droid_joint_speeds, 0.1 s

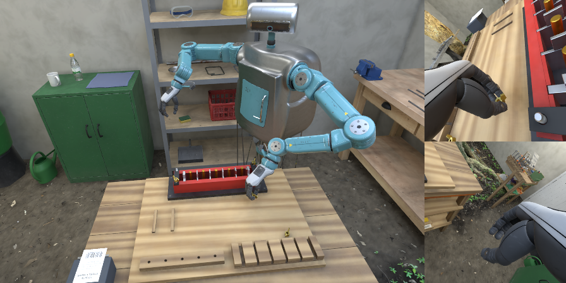R joints 87 63 -90 125 49 -71 69, 465 -250 1057, 0 0 -100, 100 0 0, 30, tips 15 24 124, 21 69 125, 4 70 125. L joints 26 77 -59 128 18 -57 78, 373 334 914, 0 0 -100, -99 -12 0, 9, tips 15 -33 125, 21 -57 126, 3 -58 126. Torso joints 394. Base. Camera 911 941 1716, -42 -72 -56, -85 52 -3

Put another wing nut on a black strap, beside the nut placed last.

[0.00, 0.00, 0.00, 0.01, 0.00, -0.01, 0.01, 0.69, 0.000, 0.000, 0.000, 0.000, 0.000, 0.000, 0.000, 0.000, 0.000, 0.47, -0.73, 0.16, -0.05, 0.33, -0.88, -0.27, 1.00, 0.000, 0.000, 0.000, 0.000, 0.000, 0.000, 0.000, 0.000, 0.000, 0.000, 0.000, 0.000, 0.00]
